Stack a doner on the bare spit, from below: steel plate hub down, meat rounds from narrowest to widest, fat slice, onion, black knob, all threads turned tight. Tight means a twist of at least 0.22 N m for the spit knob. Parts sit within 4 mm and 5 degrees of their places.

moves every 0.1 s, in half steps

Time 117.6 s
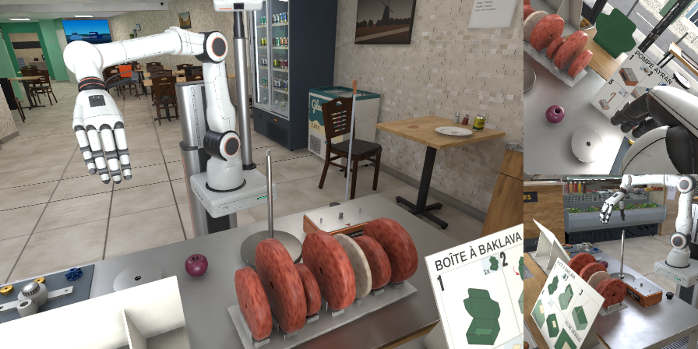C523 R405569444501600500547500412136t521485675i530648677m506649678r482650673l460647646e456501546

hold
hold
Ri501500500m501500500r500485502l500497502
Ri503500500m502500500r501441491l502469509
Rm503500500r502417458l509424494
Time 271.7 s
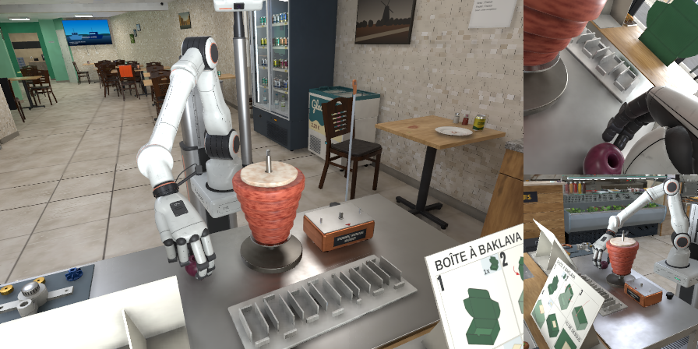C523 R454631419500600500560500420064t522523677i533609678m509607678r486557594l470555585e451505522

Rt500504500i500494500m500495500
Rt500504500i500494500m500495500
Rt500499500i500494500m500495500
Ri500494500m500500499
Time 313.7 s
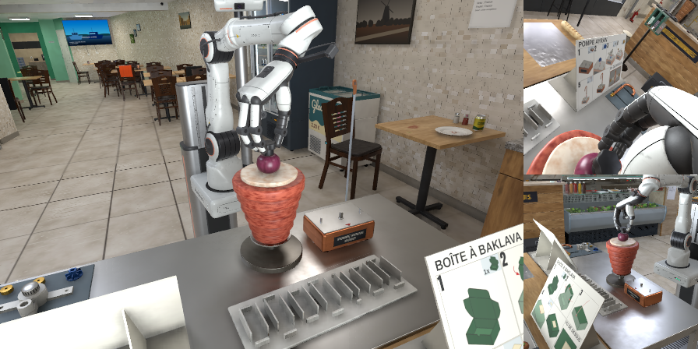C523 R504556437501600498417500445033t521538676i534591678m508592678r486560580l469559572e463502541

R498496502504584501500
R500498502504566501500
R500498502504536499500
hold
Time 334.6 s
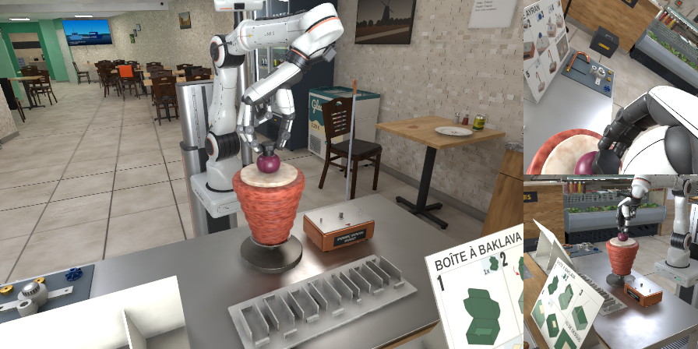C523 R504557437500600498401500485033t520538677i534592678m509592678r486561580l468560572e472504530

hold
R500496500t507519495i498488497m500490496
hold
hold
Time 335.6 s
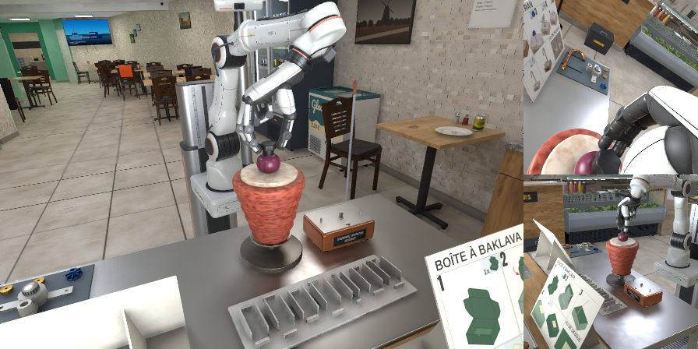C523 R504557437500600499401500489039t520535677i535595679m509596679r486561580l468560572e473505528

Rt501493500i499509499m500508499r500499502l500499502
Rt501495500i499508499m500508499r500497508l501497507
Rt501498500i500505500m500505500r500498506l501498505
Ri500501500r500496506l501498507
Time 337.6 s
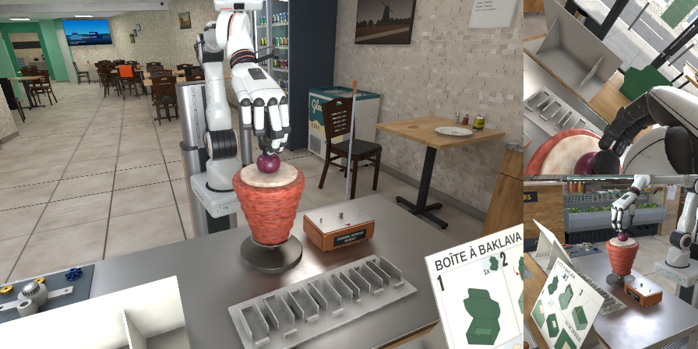C523 R504557437499600500548500412037t521536677i534593679m509596678r486557594l470555584e453503562

R498498500500496498500t500499500i500493500m500495500
Ri500498500m500495500
R498500500500516500500t500506499i499496499m500498499r500500499
R498500502500540500500t501515497i499493498m500497498r500501496l500500497
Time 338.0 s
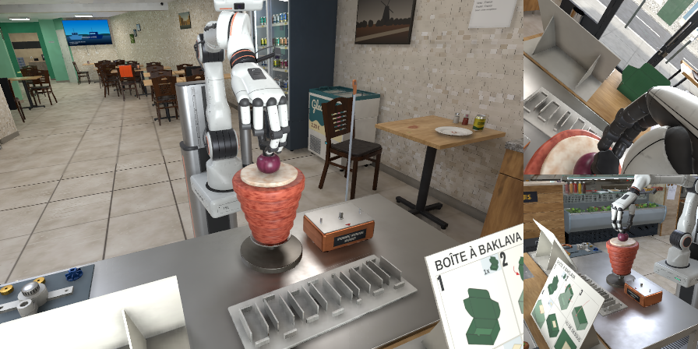C523 R504557437500600500540500409035t521536677i534591679m509592678r486557594l470555584e453503562

R498498502500554500500t502521495i498490497m500494497r500500496
R498498502498558500500t503521495i498489497m500492497r500500496l501501496
R498498500498562500500i498488496m500491497r500500496l501501496
R498496500500564500500r500500496
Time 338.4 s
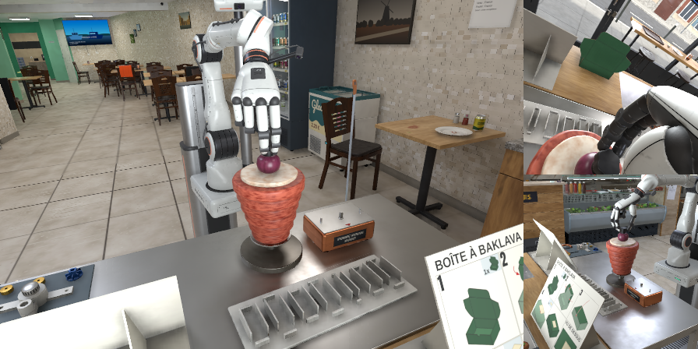C523 R504557437501600499497499400033t519538676i535591679m509593678r486557588l470557579e450503562

R498498500500572500500r500501496l500501497
R496496499500584500500m499490497r500501496l500501497
R496496499502590500500t508520495i497489497r499501496l500501497
R496498499502594500500m499489496r499501496l500501497
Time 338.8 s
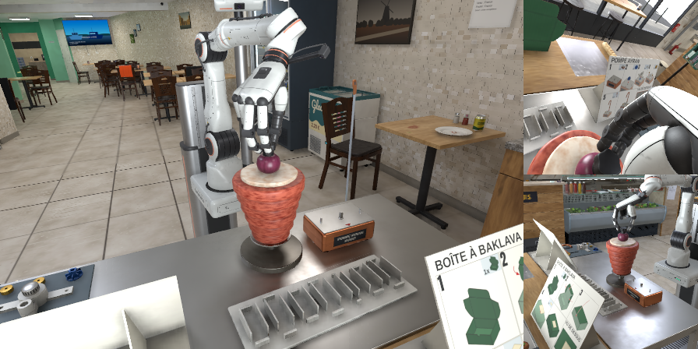C523 R504557437501600499439500421032t516538676i535590678m509593678r486558583l470558575e455501551

R496498499502594500500
R498498500504594501500t513520495m499491496r500502498l500501498
R500500500506586501500
R500500500504574501500t518520496r500502498
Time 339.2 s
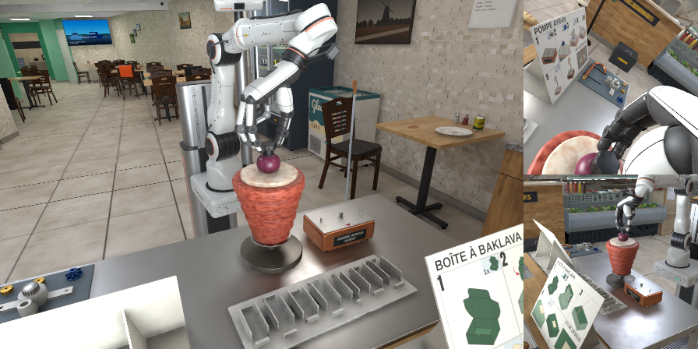C523 R504556437500600498403500474031t514539676i535590678m509593678r486560580l469559573e469503534

R500502502504548501500
R498504502504522499500
hold
hold
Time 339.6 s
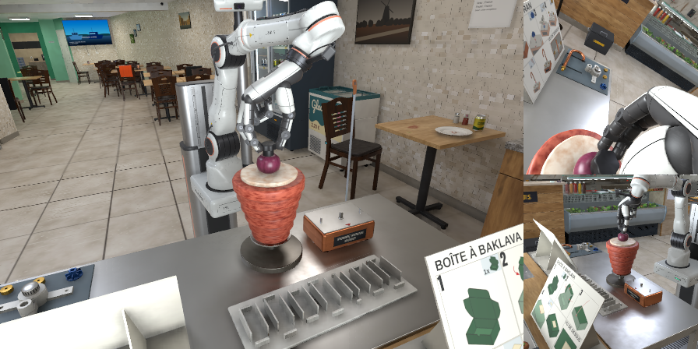C523 R504556437500600498401500490031t526539677i534591679m508592677r486560579l469559572e473505528

Rt503516496i498489497m500493498
Rt500507499i499495499m500497499
Rt499500500i501500500m500501500
Rt499499500i500501500m500502500
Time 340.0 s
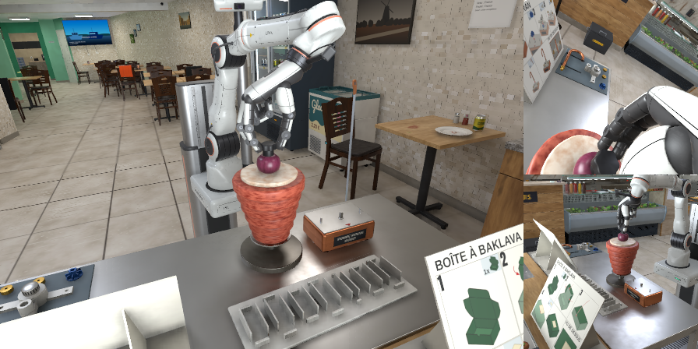C523 R504556437500600498400500490034t525538677i535592679m508593678r486560579l469559572e473505528

R500504500502498500500t500498500i500502500m500502500
Rt500498500i499502500m500502500
R498502500t500496500i499504500m500504500r500500501l500500501
Rt498493500i499511499m501510500r500496504l500500504
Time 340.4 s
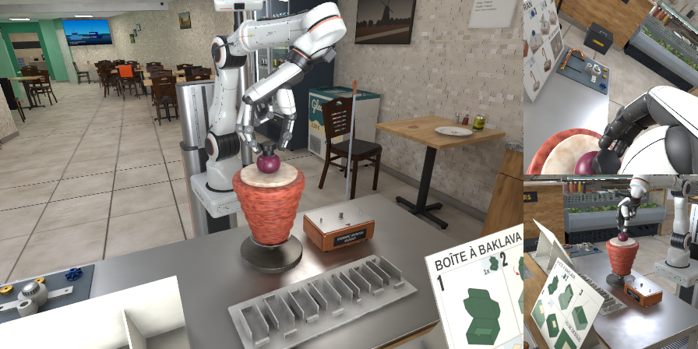C523 R504557437500600499401500489041t525534677i534597679m508597678r486560580l469559573e474505528

Rt497495500i500508499r500497509l500498504
Ri500504499m501503500r500499506l501497508
R498498502500498500500i500499500r500500504l501499505
R498498502500478500500r500500503l500501504
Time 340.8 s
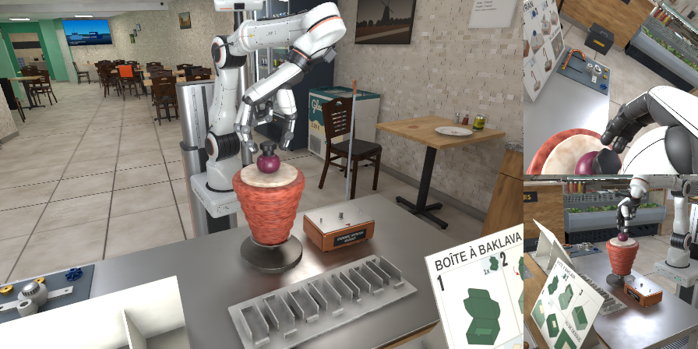C523 R504557437500600499401500487051t522530677i534603678m509602678r486557588l469557581e473505528

R498498502500450500500r500500503l500500502
R496496501500428500500r500500503
R498496502500416500500r500500503l501499501
R500496502498418500500r500500503l501499501
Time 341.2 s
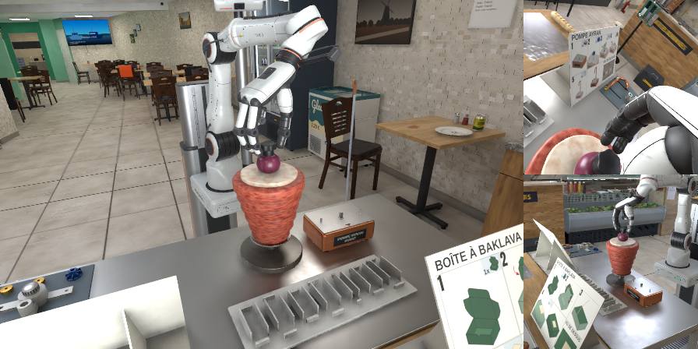C523 R504557437499600501422501437051t522530677i534602678m509602678r486557592l469556583e464502540

R497496504496430499500t499503500i500498500m500499501l501499502
R498496502496456499500t499506500i500495500m500496501
R498496502496482497500t500506500i500495500m500495500
Rt500506500i500495500m500494500
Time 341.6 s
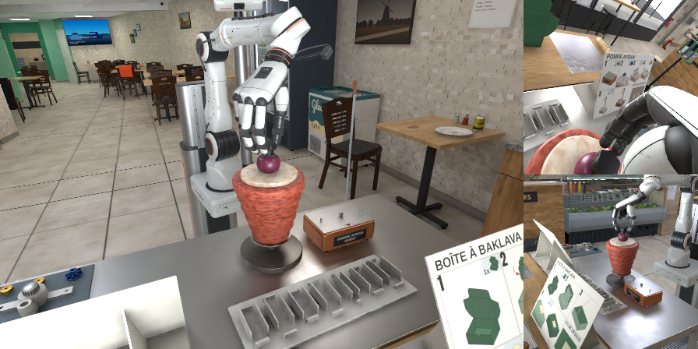C523 R504557437500600500442500419041t521535677i534597678m509598678r486557594l470556585e457501549

Rt500501500i500495500m500494500
Ri500495500m500494500
Ri500495500m500494499
Ri500494500m500499499
Rt501509498i499497499m500496498r500500499l500500499
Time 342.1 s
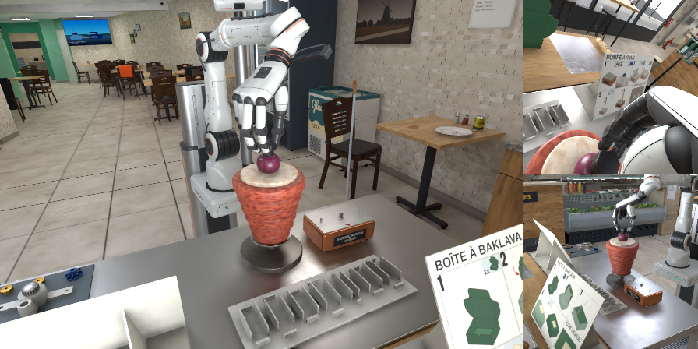C523 R504557437500600499442500419036t521535677i534591679m509593678r486557594l470556585e456501550

Rt501518496i499494498m499493497r500500496l500500497
Rt502521495i498493497m499491497l501501496
Rt501517496i499493498m499492498r500500496l501501496
R498498500500502500500i499492498r500500496l501501496
